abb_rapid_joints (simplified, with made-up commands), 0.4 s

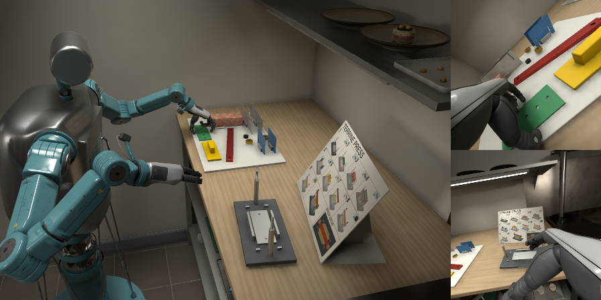R joints -4 71 43 132 92 -66 66, 419 -303 270, 20 74 -64, 97 -26 0, 96, tips 15 -12 123, 24 105 124, 6 106 125. L joints 21 49 2 104 41 -78 17, 510 446 19, 0 0 -100, -99 -15 0, 43, tips 14 -7 119, 15 -87 120, 6 -44 74. Torso joints 287. Base. Camera 471 -1258 893, 7 87 -50, 100 -9 0
T_ROB_R: MoveAbsJ [-4.0,70.8,43.3,131.7,92.1,-65.9,66.2], v10, fine, tool0;
T_ROB_R: g_MoveTo 96.0;
T_ROB_R: Set_thumb [15.1,-12.0,123.1];
T_ROB_R: Set_index [24.0,105.5,124.3];
T_ROB_R: Set_middle [6.2,106.3,125.3];
T_ROB_L: MoveAbsJ [20.9,49.2,1.9,104.0,41.1,-77.7,17.5], v10, fine, tool0;
T_ROB_L: g_MoveTo 43.2;
T_ROB_L: Set_thumb [14.4,-7.0,118.8];
T_ROB_L: Set_index [15.4,-86.9,119.8];
T_ROB_L: Set_middle [6.3,-43.5,74.3];
Set_torso [287.3];
Set_base [0.0,0.0,0.0];

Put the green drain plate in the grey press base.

T_ROB_R: MoveAbsJ [-3.9,71.2,43.1,131.7,92.0,-65.6,66.5], v10, fine, tool0;
T_ROB_R: Set_thumb [15.0,-12.0,123.1];
T_ROB_R: Set_index [24.1,105.5,124.3];
T_ROB_R: Set_middle [6.1,106.3,125.3];
T_ROB_L: MoveAbsJ [20.3,48.8,1.8,103.4,40.8,-76.7,17.2], v10, fine, tool0;
T_ROB_L: g_MoveTo 41.0;
T_ROB_L: Set_thumb [15.5,-9.1,116.5];
T_ROB_L: Set_index [15.5,-84.0,115.8];
T_ROB_L: Set_middle [6.3,-43.9,74.0];
